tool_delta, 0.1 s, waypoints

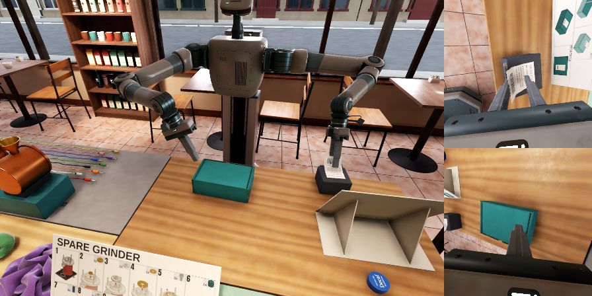R -117 585 802, 41 90 -11, -87 43 23, 0. L 497 652 843, -4 93 -38, -10 -38 -92, 37. Base. Camera 756, 0 56 83, 100 1 0

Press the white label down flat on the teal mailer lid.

R501500499 L500486502501500501479 B500500500
